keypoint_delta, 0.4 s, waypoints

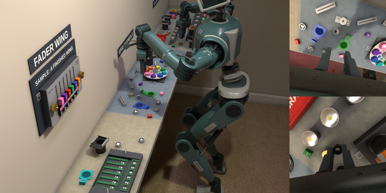R 251 975 2363, -7 100 5, 69 1 73, 21. L -10 861 1647, 0 100 0, 18 0 98, 32. Base. Camera 1885, 0 53 85, 100 0 0

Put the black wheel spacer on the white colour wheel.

R494416471510500507495500493 L500500500499500495501500504 B500500500
